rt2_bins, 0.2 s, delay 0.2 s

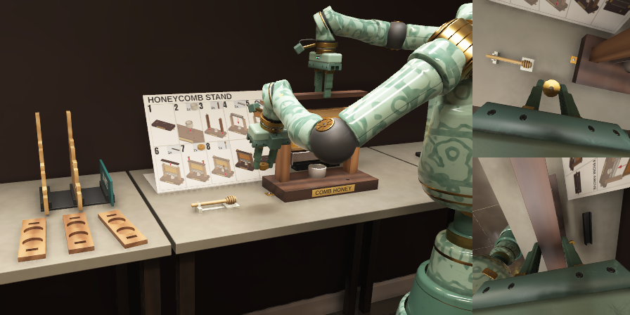R 477 -27 303, 0 0 -100, 87 -50 0, 40. L 506 246 133, 29 -17 -94, -51 -86 0, 31. Base. Camera -179 1292 509, 57 -77 -28, -80 -60 2

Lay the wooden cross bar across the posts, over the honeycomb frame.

0 128 128 124 128 128 128 193 128 128 128 128 128 128 206 128 128 128
